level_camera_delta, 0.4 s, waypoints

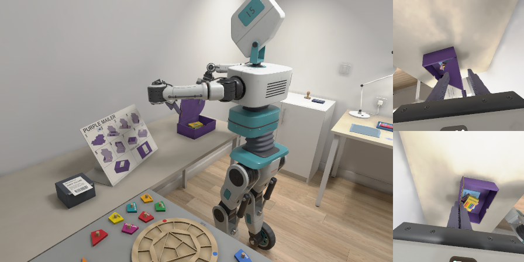R 37 555 1781, -31 92 -23, 77 11 -63, 3. L -117 550 1584, 33 75 58, -76 -16 63, 58. Base. Camera 734, 2 40 92, 100 -4 0

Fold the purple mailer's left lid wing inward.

R499500500500501500497 L532505525509502484484 B500500500
